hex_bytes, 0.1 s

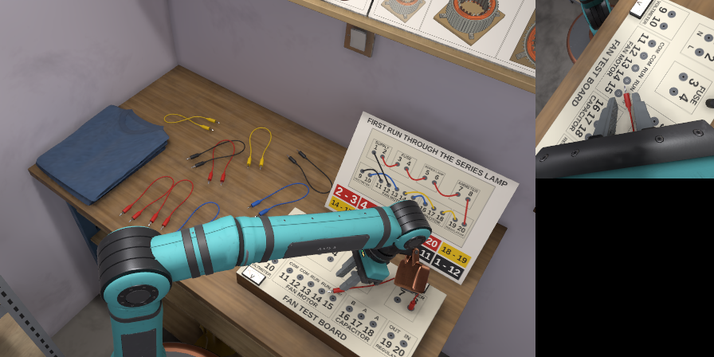R 172 1040 598, -49 87 -7, -15 0 99, 25. Camera 1153, 0 75 66, 100 1 0

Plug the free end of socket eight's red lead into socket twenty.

7E3805833800800800C69
